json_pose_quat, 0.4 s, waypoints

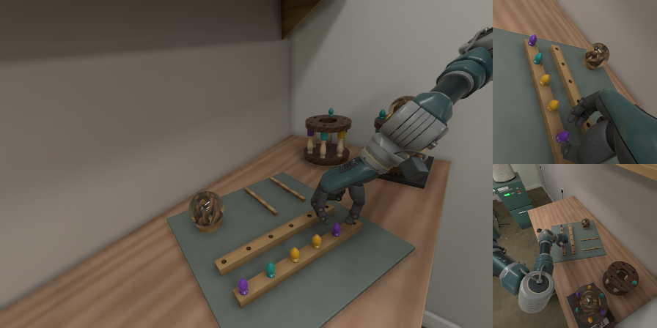R 411 -124 75, 0 0 -100, 93 36 0, 30, tips 15 24 125, 24 69 126, 6 70 125, -10 40 66, -22 39 60. Base. Camera 300 300 421, 57 -70 -44, -80 -60 -9
{"arm": {"position": [0.411, -0.124, 0.075], "rotation": [0.002, -0.565, -0.825, -0.001], "gripper": 0.030, "thumb": [0.015, 0.024, 0.125], "index": [0.024, 0.069, 0.126], "middle": [0.006, 0.070, 0.125], "ring": [-0.010, 0.040, 0.066], "little": [-0.022, 0.039, 0.060]}, "base": [0.000, 0.000, 0.000]}

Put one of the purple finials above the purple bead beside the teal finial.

{"arm": {"position": [0.411, -0.126, 0.052], "rotation": [0.001, -0.567, -0.824, -0.001], "gripper": 0.015, "thumb": [0.015, 0.032, 0.125], "index": [0.024, 0.060, 0.126], "middle": [0.006, 0.062, 0.125], "little": [-0.021, 0.039, 0.059]}}
